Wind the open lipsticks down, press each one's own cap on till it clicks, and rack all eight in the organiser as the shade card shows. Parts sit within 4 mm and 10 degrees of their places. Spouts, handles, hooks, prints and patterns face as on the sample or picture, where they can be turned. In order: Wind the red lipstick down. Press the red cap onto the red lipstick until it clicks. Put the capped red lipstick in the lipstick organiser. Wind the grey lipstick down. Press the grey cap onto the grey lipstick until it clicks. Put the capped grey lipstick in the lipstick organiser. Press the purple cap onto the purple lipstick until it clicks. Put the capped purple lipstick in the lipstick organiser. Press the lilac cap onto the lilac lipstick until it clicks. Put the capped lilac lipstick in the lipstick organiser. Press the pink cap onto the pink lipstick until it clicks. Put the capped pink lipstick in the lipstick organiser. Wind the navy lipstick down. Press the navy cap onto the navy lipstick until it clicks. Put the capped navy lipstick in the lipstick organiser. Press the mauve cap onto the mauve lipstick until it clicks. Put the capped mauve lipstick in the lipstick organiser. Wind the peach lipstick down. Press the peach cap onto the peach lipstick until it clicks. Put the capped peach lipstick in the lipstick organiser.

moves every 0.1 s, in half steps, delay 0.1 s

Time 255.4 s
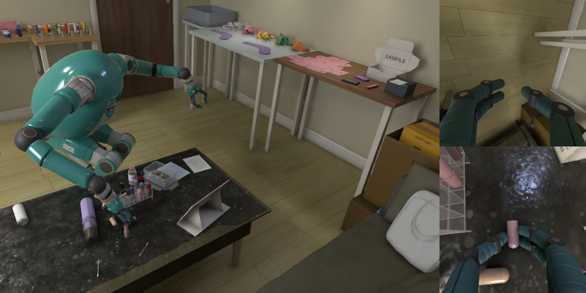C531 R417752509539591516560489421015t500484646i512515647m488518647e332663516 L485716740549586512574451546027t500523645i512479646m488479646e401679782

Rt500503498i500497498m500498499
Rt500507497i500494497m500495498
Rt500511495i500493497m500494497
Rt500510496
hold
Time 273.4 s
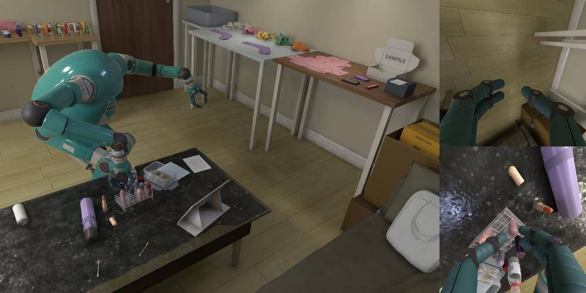C531 R405726533496600504400496504019t500481645i512518646m488517647e342636514 L485716740549586512574451546027t500523645i512479646m488479646e401678782

R423490465493530495500
R425516465493530497500
R451528478496520497500
R476530489498510500500
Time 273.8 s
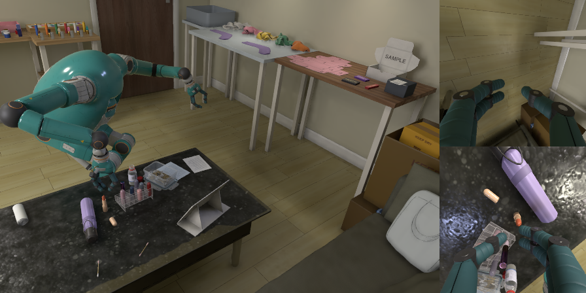C531 R390727527500600501403500524019t500481645i512518646m488517647e322639518 L485715740549586512574451546027t500523645i512479646m488479646e401679782

R493518497
R498506500
hold
hold
R500514498t500496500i500504500m500504500
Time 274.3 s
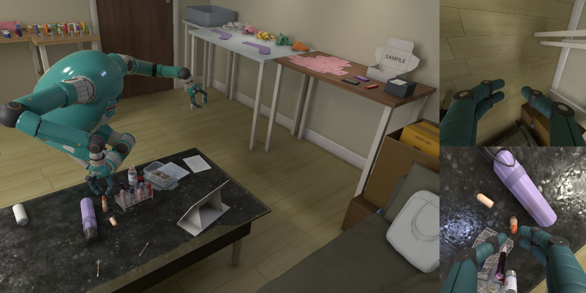C531 R389729526500600500403500525019t500481645i512518646m488517647e323639518 L485716740549586512574451546027t500523645i512479646m488479646e401679782

R500526498
R500532500m500504500
R500532500
R502532500
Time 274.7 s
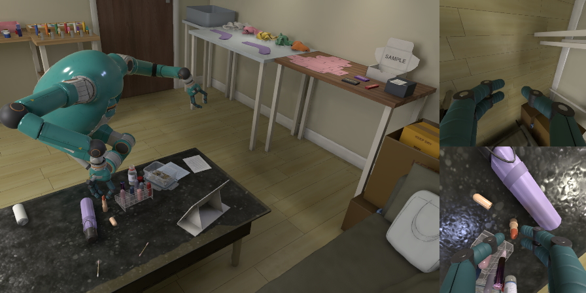C531 R389736526499600500403499525027t500478645i512521646m488522647e326640517 L485716740549586512574451546027t500523645i512479646m488479646e401679782

R500530500
R500524500
R500516500
R500510500
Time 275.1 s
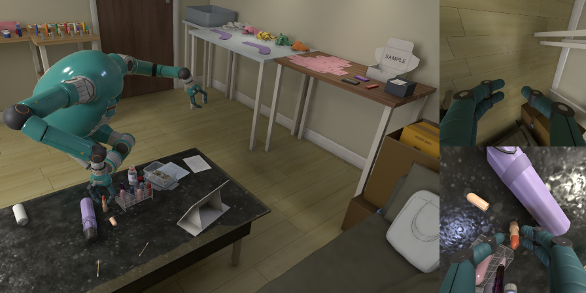C531 R389741526500600500403500525028t500477645i512522646m488522647e329640516 L485716740549586512574451546027t500523645i512479646m488479646e401679782

R500506500
hold
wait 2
Rt500504500i500495500m500495500
hold
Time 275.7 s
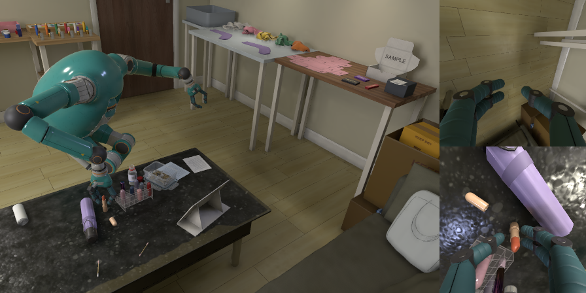C531 R389742526500600500403500525026t500478645i512521647m488521647e329640516 L485716740549586512574451546027t500523645i512479646m488479646e401679782

Ri500495500m500495500
Rt500504501i500495500m500495500
Ri500495500m500495500
Rt500504500i500495500m500495500
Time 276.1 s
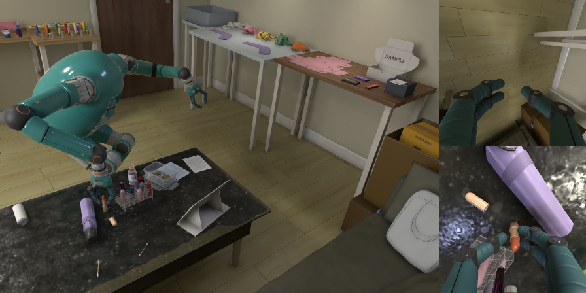C531 R389742526500600500403500525015t500483646i512514647m488515647e329640516 L485716740549586512574451546027t500523645i512479646m488479646e401679782

Rt500506500i500495500m500495500
Ri500495500m500495500
Rt500503500i500495500m500494500
Rt500502499i500498499m500498499
